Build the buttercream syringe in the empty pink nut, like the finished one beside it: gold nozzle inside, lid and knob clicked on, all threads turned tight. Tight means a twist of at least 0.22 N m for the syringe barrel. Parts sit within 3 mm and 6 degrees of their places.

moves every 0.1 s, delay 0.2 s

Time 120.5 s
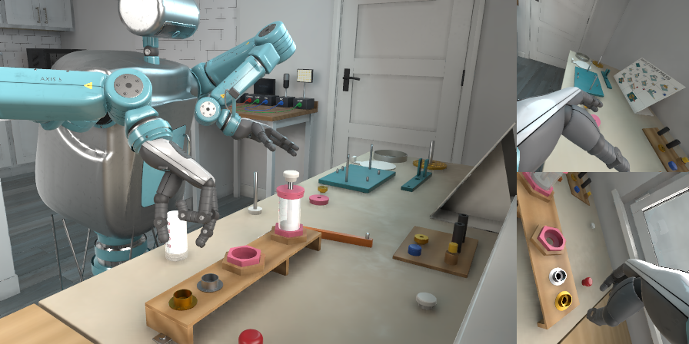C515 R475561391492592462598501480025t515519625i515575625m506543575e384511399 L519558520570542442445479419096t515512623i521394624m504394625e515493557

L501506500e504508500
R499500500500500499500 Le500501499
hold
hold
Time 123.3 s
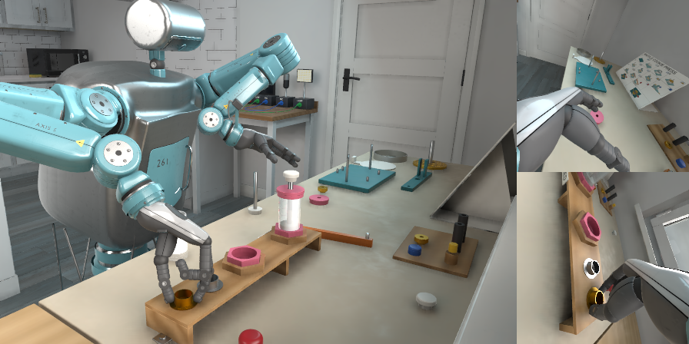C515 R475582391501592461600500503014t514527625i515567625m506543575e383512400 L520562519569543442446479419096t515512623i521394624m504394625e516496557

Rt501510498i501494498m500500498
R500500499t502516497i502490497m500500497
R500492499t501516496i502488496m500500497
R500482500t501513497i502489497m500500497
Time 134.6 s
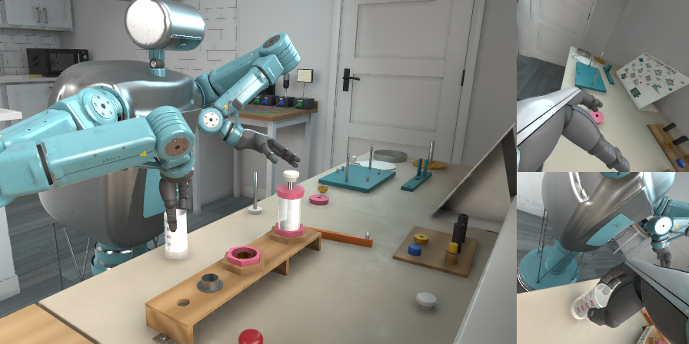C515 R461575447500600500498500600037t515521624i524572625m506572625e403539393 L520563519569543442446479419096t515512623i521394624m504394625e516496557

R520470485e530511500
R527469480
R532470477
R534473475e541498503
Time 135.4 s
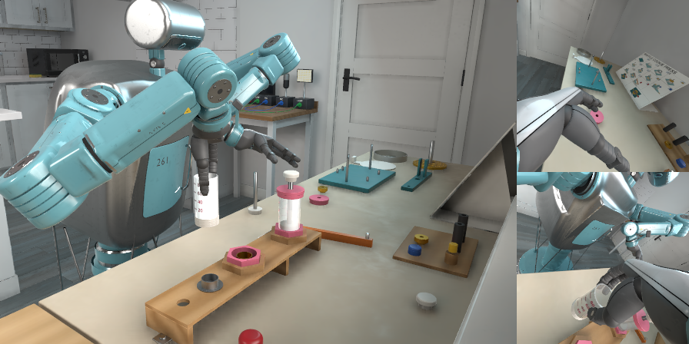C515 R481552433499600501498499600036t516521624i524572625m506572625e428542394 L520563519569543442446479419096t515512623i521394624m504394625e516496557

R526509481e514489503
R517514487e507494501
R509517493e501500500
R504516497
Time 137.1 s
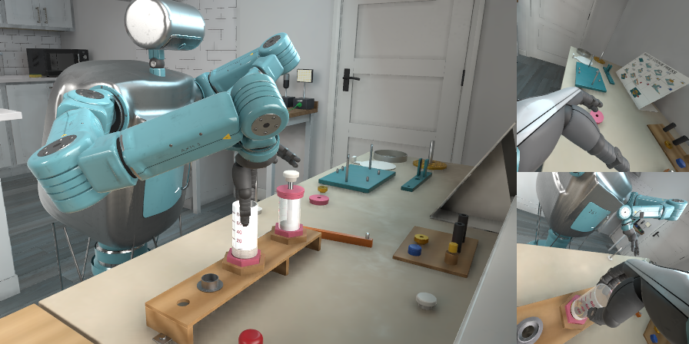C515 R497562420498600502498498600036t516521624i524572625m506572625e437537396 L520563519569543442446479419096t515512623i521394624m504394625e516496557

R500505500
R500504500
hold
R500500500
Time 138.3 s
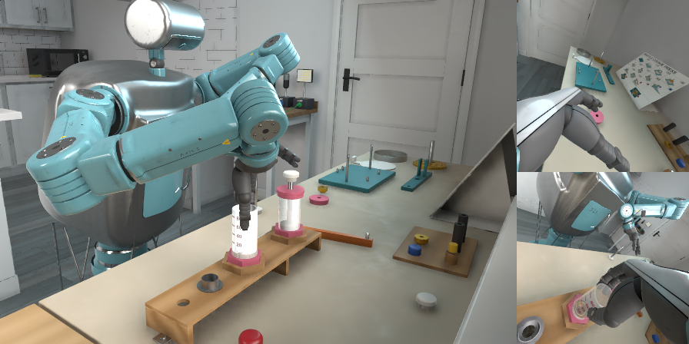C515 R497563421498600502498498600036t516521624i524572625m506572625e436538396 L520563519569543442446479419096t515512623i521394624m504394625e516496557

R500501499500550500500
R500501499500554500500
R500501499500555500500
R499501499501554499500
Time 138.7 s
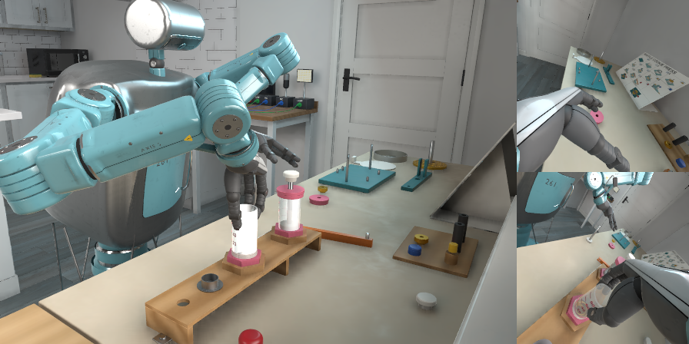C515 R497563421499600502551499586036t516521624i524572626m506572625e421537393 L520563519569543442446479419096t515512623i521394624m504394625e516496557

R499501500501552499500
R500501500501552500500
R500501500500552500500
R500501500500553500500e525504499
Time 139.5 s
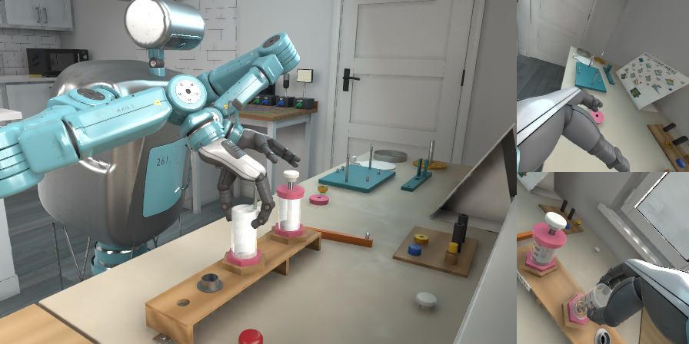C515 R496563420502600501586499450036t516521624i524572626m506572625e415534392 L520563519569543442446479419096t515512623i521394624m504394625e516496557

Rt500499500i500502500m500502500
R500501500500492501500t501499500i500503500m500502500
R501500500500478501500t501496500i500506500m500505500
R500500499500465501500t501495500i500506500m500505500
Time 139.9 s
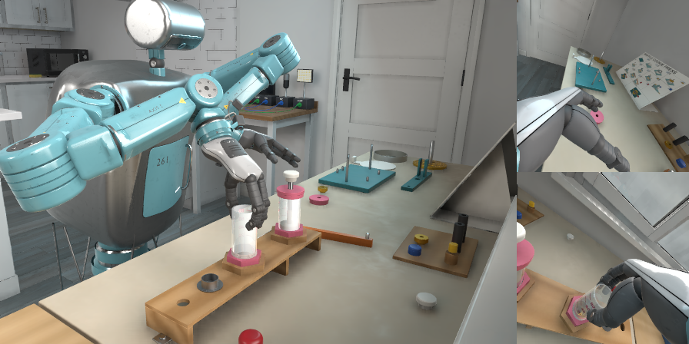C515 R497564420503600500562498421041t515518624i524573626m506573625e427537394 L520563519569543442446479419096t515512623i521394624m504394625e516496557

R500500499500455501500t500496500i500504500
R500500500500451500500t499499500
R501499500500450500500
R501499500500450500500
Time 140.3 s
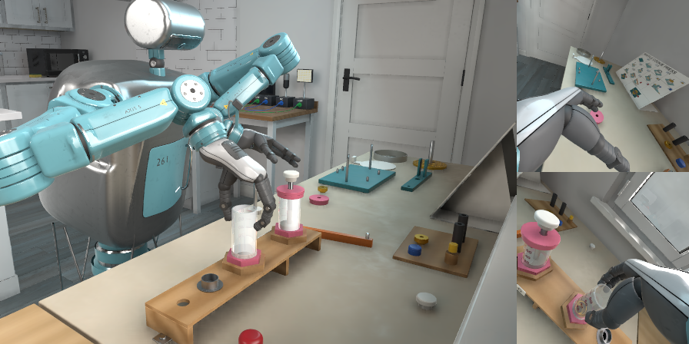C515 R497564420501600501591500458050t516514624i524579626m506578625e414534392 L520563519569543442446479419096t515512623i521394624m504394625e516496557

R501499500501450500500
R500500499500450500500e512503499
R500500500500450499500
R501500501500450499500
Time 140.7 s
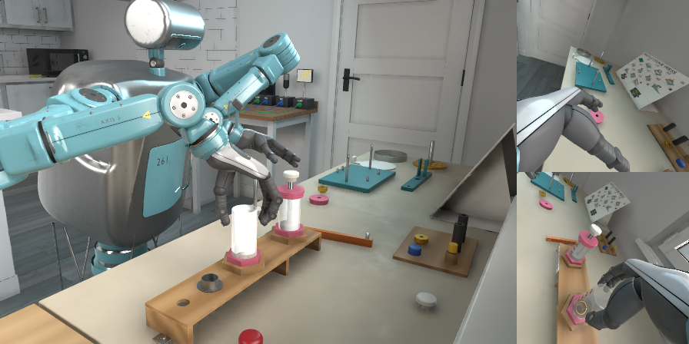C515 R497564421499600501596500529051t515514624i524579626m506579625e408533392 L520563519569543442446479419096t515512623i521394624m504394625e516496557

R500500501499449500500
R500500501499449500500
R500500501499450500500t500502500i500498500m500499500
R500500501499456500500t500506500i500495500m500495500
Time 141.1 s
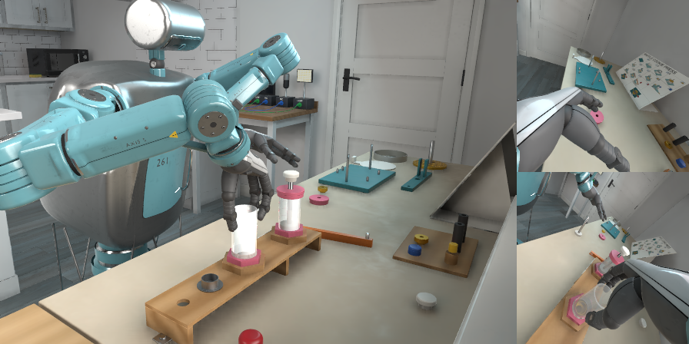C515 R497564420499600501551500586050t515514624i524579626m506579625e420536393 L520563519569543442446479419096t515512623i521394624m504394625e516496557

R500500500499465500500i500495500
R499500500499479500500t500505500i500494500m500496500e519498506
Rt500501500m500496500
R500500500499509500500t500505499i499497499m500498499
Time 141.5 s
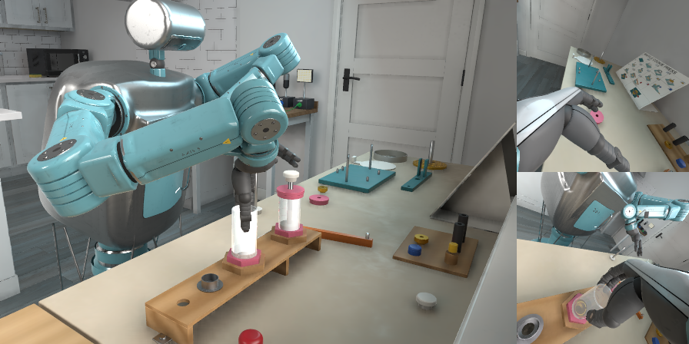C515 R497564421500600500490500599043t515518624i524576626m506575625e438539397 L520563519569543442446479419096t515512623i521394624m504394625e516496557

R500501500500523500500t501514498i499494499m500495499
R500501499500535500500t502522495i499491498m500492498
R500500499500544500500e458494490
R501500500500549500500t502521495i499489498m500489497
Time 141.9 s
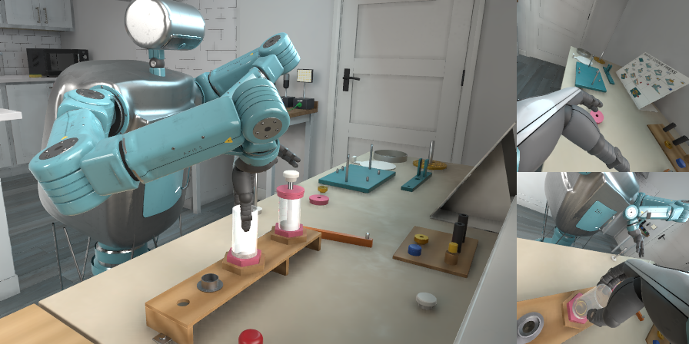C515 R497564421500600500498500600039t515519624i524573625m506573625e435539396 L520563519569543442446478419096t515512623i521394624m504394625e516496557

R501500500500550500500
R500500499500550500500m499489497
R500501499500550500500
R500501500500550499500
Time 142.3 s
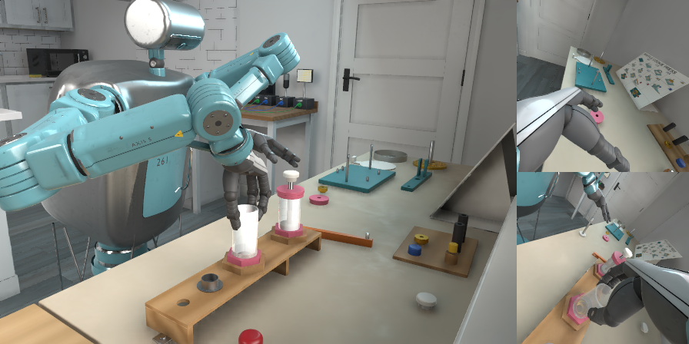C515 R497564421499600499562501578037t515521624i524572625m507573625e418536392 L520563519569543442446479419096t515512623i521394624m504394625e516496557

R500501500501550499500
R500501500501550500500t503519496i498490498m500490497
R500501499501550500500
R501501499500551500500m500491498e528505499
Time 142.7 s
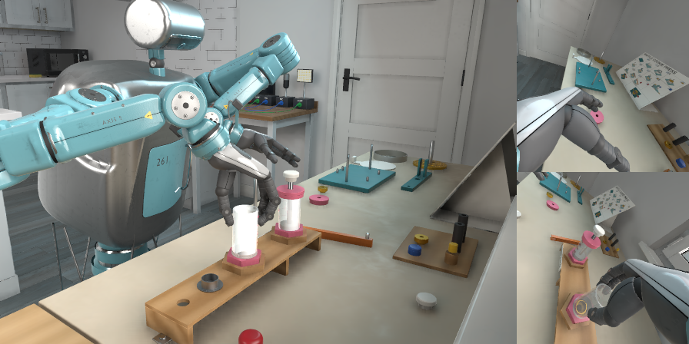C515 R497564421499600499599501517037t515521624i524572625m506573625e407532392 L520563519569543442446479419096t515512623i521394624m504394625e516496557

R501500499500550500500t502516497i499492499m500493498
R501500499500544500500t500507499i500497499m500497499
R500501499500536500500t499500500i500501500m500501500
R500500499500522500500t500499500
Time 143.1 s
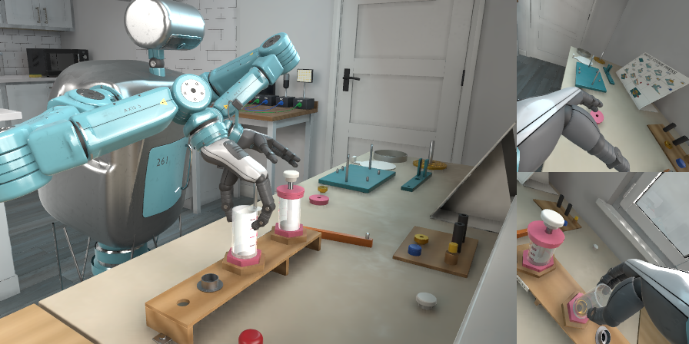C515 R497564420499600500585501447037t515520624i524572625m506573625e418534392 L520563519569543442446479419096t515512623i521394624m504394625e516496557

Rt500499500i500502500m500502500
R500501500500492500500t501498500i500503500m500502500
R500501500500478500500t501496500i500505500m500505500
R500501500500465501500t501495500i500505500
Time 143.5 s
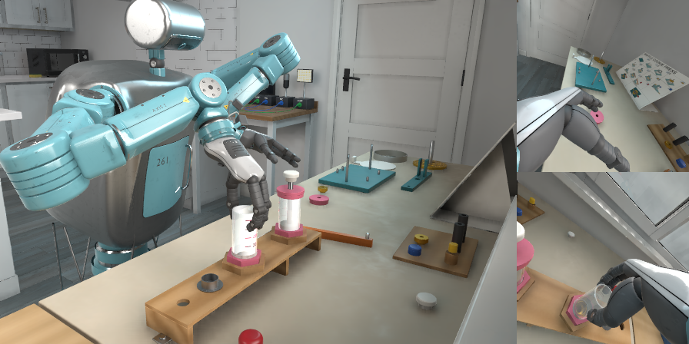C515 R497564420500600501562500421041t514518624i524574625m506574625e428536394 L520563519569543442446479419096t515512623i521394624m504394625e516496557

R500500501500455500500t500497500
R500500501500450500500t500499500
R500499500500450500500
R501499500501450499500
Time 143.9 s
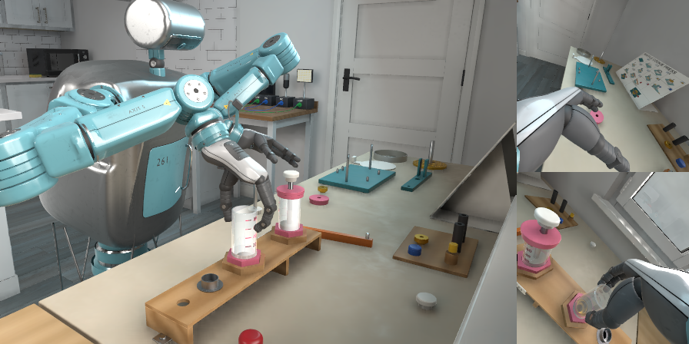C515 R497564420499600500591501457050t515514624i524579625m507579625e415534392 L520563519569543442446479419096t515512623i521394624m504394625e516496557

R501499500501450499500
R500500499500450499500
R500500500500450500500e521506499
R500500501500450500500
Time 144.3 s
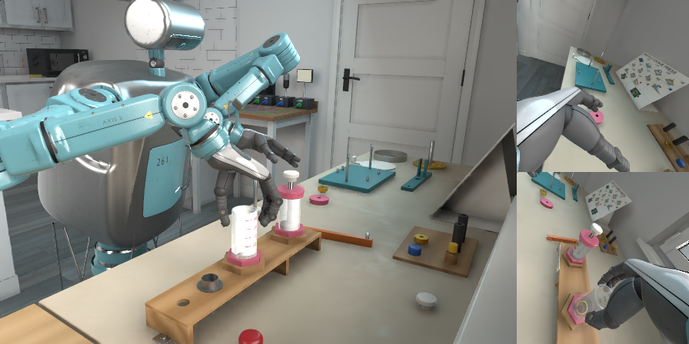C515 R497564421499600500596501529051t515514624i524579625m506579625e408533392 L520563519569543442446479419096t515512623i521394624m504394625e516496557

R501499501500449500500
R500500501500449500500
R499500500500450500500t500502500i500498500m500499500
R499501500499457500500t500506500i500495500m500495500
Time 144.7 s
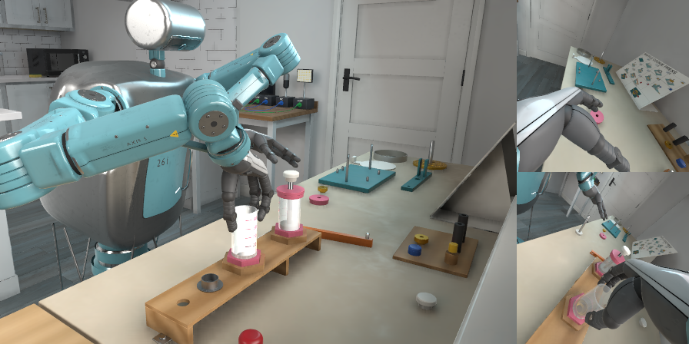C515 R497564421499600500551501586051t515514624i524579625m506579625e420536392 L520563519569543442446479419096t515512623i521394624m504394625e516496557

R500500500499465500500
R500500500499479500500t500505500i500495500m500495500
R500500500499492500500t500504500i500496500m500496500
Ri499498500m500499500
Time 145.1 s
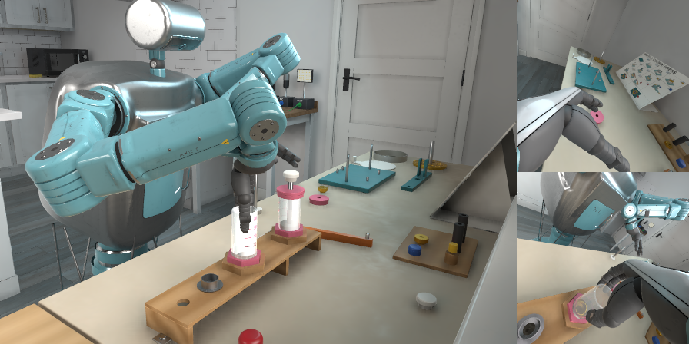C515 R497564421500600500490500600043t515518625i524576625m506576625e437539396 L520563519569543442446479419096t515512623i521394624m504394625e516496557

Rt500512498i499495499m500496499
Rt501520495i499492498m500492497
R500501500500510500500t502521495i499491498m500491497e491497497
R500500500500522500500t502521495i499489498m500489497
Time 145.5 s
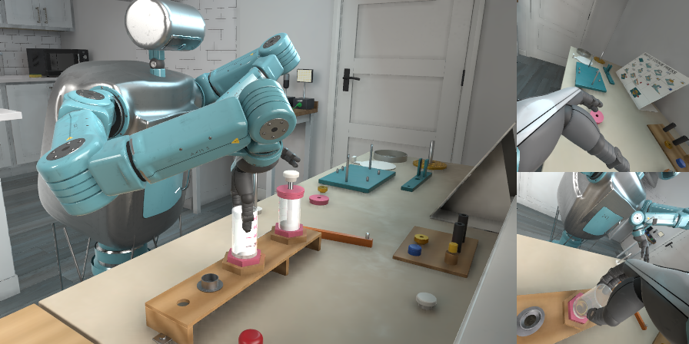C515 R497564421500600499483501599038t515520625i524573625m506573625e439539397 L520563519569543442446479419096t515512623i521394624m504394625e516496557

R500500500500535500500i499488498
R501501500500545500500
R501501500501549500500t502520495i498489498
R500500499501550500500t502519495i498491498m499491497
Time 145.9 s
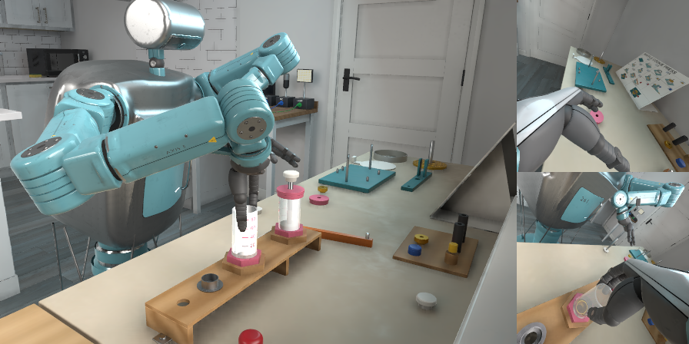C515 R497564421499600499521501598036t515521624i524572625m507573625e431538395 L520563519569543442446478419096t515512623i521394624m504394625e516496557

R500501499500550500500t502517496m499492498
R500501500500550499500t502516496i499492498
R500501500501550499500
R501501500501550500500t501517496
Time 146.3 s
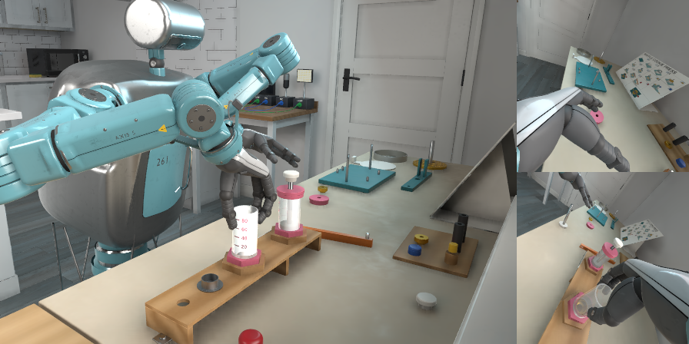C515 R497564420499600499581502558037t515521624i524572625m506572625e414535392 L520563519569543442446479419096t515512623i521394624m504394625e516496557

R501501499501550500500t502520496i499491499m500491498
R501500499500550500500t502521495i499490498e515499499
R500501499500550500500
R501501499500550500500t502517496i499492498m500492497
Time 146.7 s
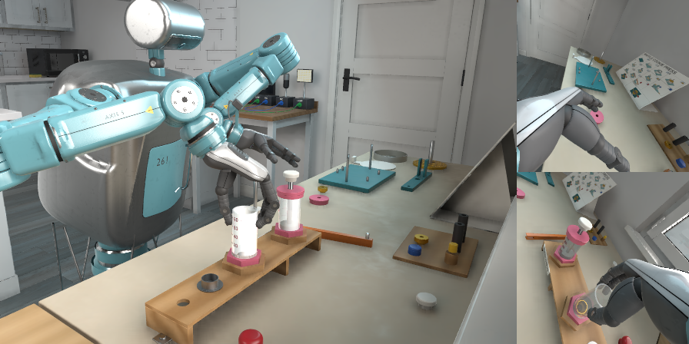C515 R497564420499600500599501489037t515521624i524572625m506572625e408532392 L520563519569543442446479419096t515512623i521394624m504394625e516496557

R501501499500544500500t501507499i499497500m500497499
R501501499500536500500t500499500i500501500m500501500
R500500499500522500500i500502500
Rt500499500i500502500m500502500
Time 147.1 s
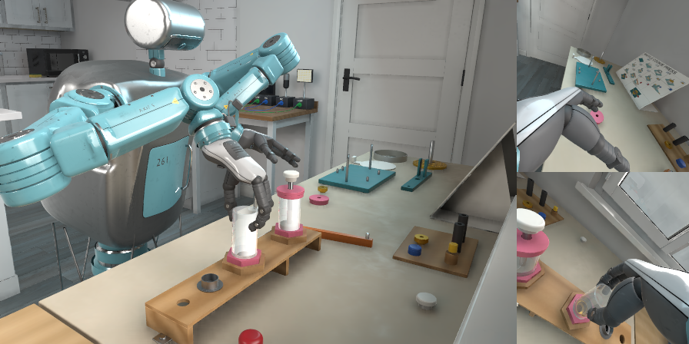C515 R497564420500600500572500430038t515520624i524572625m506572625e422535393 L520563519569543442446479419096t515512623i521394624m504394625e516496557

R500501500500492501500t501499500i500503500m500503500
R500501500500478501500t501496500i500505500m500505500
R500501500500465500500t501495500m500505500
R500500500500456500500t500496500i499503500
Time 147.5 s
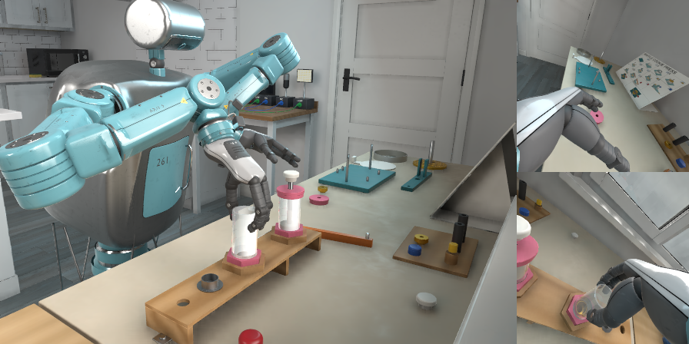C515 R497564420500600500569501428043t515517624i525575625m506575625e426536393 L520563519569543442446479419096t515512623i521394624m504394625e516496557

R500499500500451500500t500499500
R500499500501450500500
R500500500501450499500
R501500500501450499500
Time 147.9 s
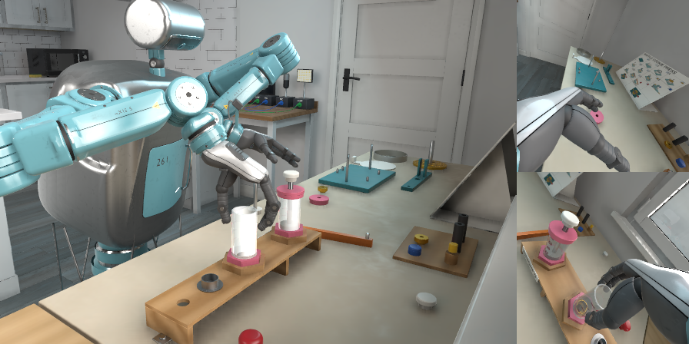C515 R497564420498600499599501484051t515514624i524579625m506579625e411533392 L520563519569543442446479419096t515512623i521394624m504394625e516496557

R501499500500450499500
R500500500500449500500e523506499
R500500501500449500500
R500500501500450500500
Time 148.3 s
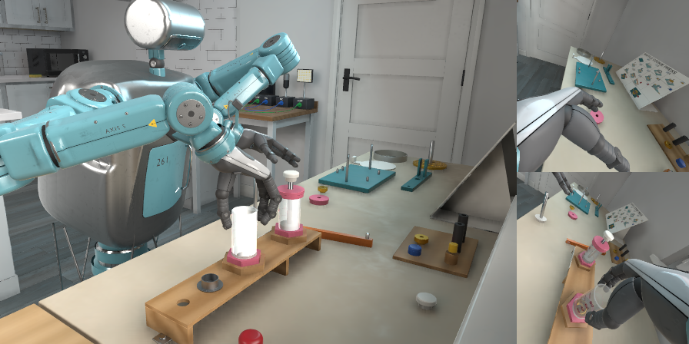C515 R497564420499600500584501554050t515514624i524579625m506579625e410533392 L520563519569543442446479419096t515512623i521394624m504394625e516496557

R500500501500450500500
R499500500500450500500t500502500i500499500m500499500
R500500500499456500500t500506500i500495500m500495500
R500500500499465500500
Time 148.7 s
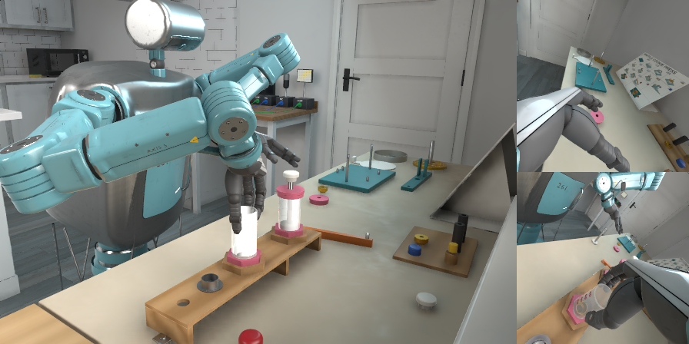C515 R497564421500600500526500597050t515514624i524579625m506579625e425537393 L520563519569543442446479419096t515512623i521394624m504394625e516496557

R500500500499479500500i500495500m500495500
Rt499504500i500496500m500496500
R500501500500508500500t500505500i500498500m500498500
R500501500500522500500t500513498i500495499m500495499e480498494
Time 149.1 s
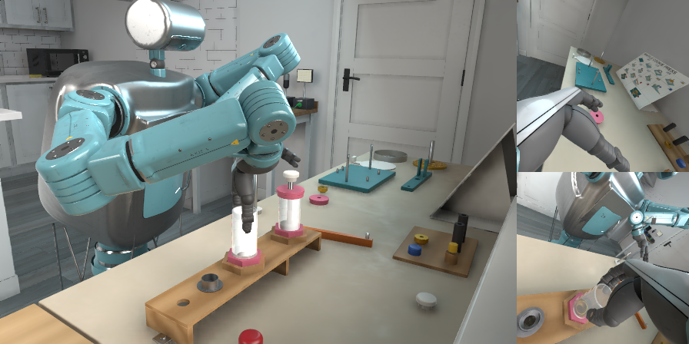C515 R497564421500600500483500599041t516519624i524574625m506574625e439539397 L520563519569543442446479419096t515512623i521394624m504394625e516496557

R500501500500536500500t502521495i499491498m500492497
R500501500500545500500
R500501499500549500500t503521495i498488498m499489497
R501500499500550500500
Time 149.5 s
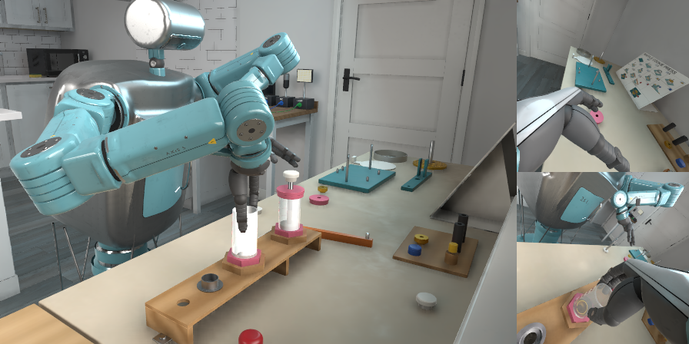C515 R497564421500600499521501598037t515521624i524573625m507573625e431538395 L520563519569543442446479419096t515512623i521394624m504394625e516496557

R501500500500550500500
R500501500500550500500i499489498
R500501500501550500500t502518496i499490498m500492498
R500501500501550499500t502517496i499491498
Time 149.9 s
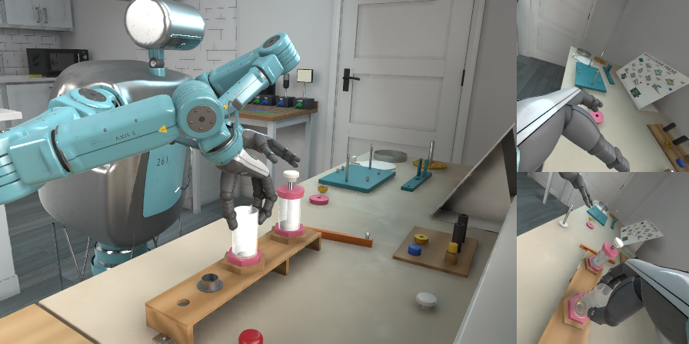C515 R497564420499600499581502558036t515521624i524572625m506572625e414535392 L520563519569543442446479419096t515512623i521394624m504394625e516496557

R500501499501550499500t502515497i499492498m500493498
R500501499500550500500t502514497m500494498e514500499
R501501499500550500500
R501500499500550500500t502512498i499494499m500495499
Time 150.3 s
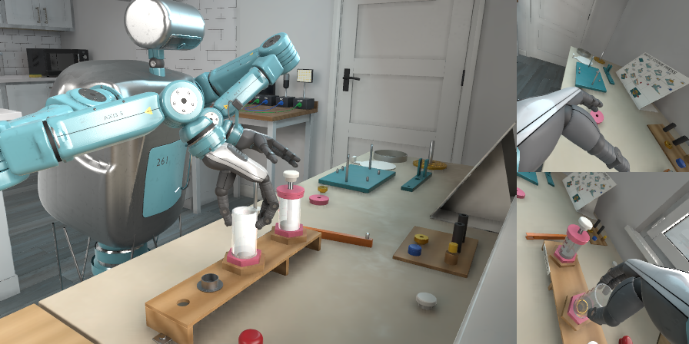C515 R497565420499600500599501489037t515521624i524572625m506572625e408532392 L520563519569543442446479419096t515512623i521394624m504394625e516496557

R501500499500544500500t501506499i500498500m500498500
R501500499500536500500t500501500i500501500m500501500
R500500500500522500500t500499500i500501500m500501500
R500501500t500499500i500502500m500502500
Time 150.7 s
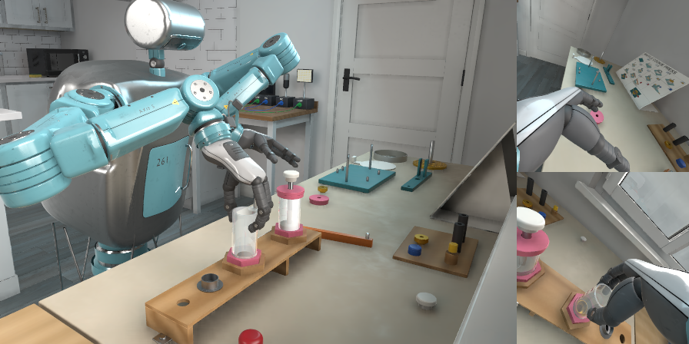C515 R497564420500600500572500430038t515520624i524573625m506573625e422535393 L520563519569543442446479419096t515512623i521394624m504394625e516496557

R500501500500492500500t501498500i500503500m500502500
R501501500500478500500t501496500i500505500m500505500
R500500500500465500500t501495500
R500500500500455501500
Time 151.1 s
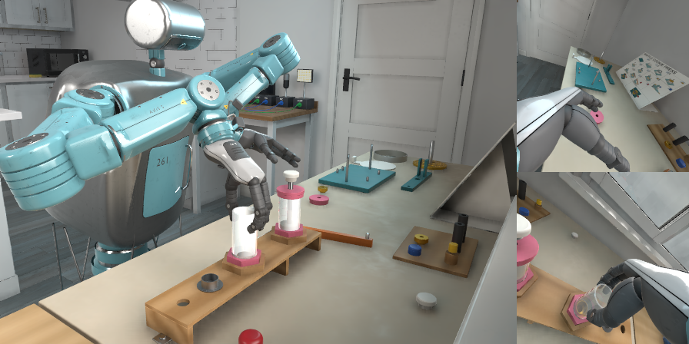C515 R497565420500600500569500428043t515517624i524575625m506575625e426536393 L520563519569543442446479419096t515512623i521394624m504394625e516496557

R500500500500451500500t500499500m500502500
R500499500501450499500
R500499500501450499500
R501499500501450499500
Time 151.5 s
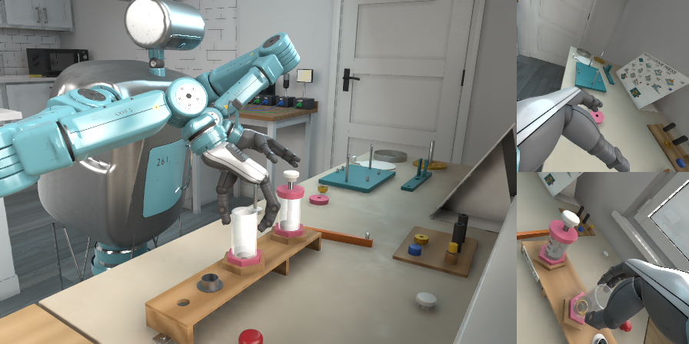C515 R497565420499600500599501484050t516513624i524579625m506579625e411533392 L520563519569543442446479419096t515512623i521394624m504394625e516496557

R501500500500450500500e511502499
R500500500500450500500
R500500500500450500500
R500500501500449500500
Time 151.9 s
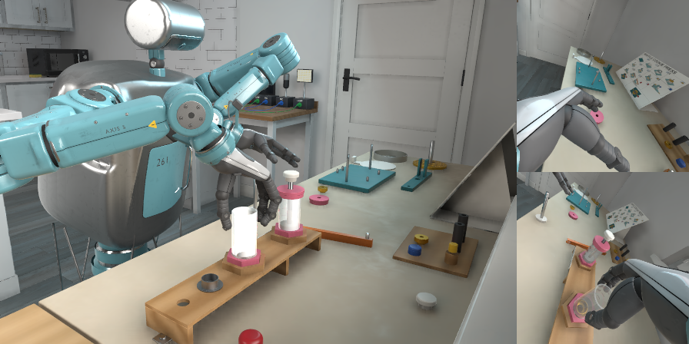C515 R497565420499600500584501554050t516514624i524579625m506579625e409533392 L520563519569543442446479419096t515512623i521394624m504394625e516496557

R500500501500449499500
R500500501500450500500t500502500i499498500m500498500
R499500500499457500500t500506500i499495500m500495500
R500500500499465500500
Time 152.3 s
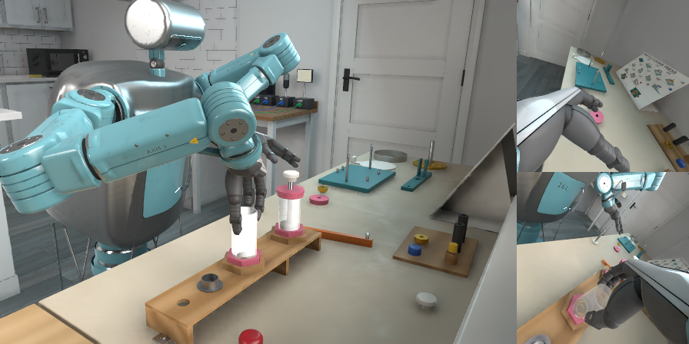C515 R497565421500600500526500597050t516514624i524579625m506579625e425537393 L520563519569543442446479419096t515512623i521394624m504394625e516496557

R500500500499479500500t499505500i500495500m500495500
R500500500499491500500t499504500m500496500
Rt500506499m500498500
Rt501514497i499494499m500495498
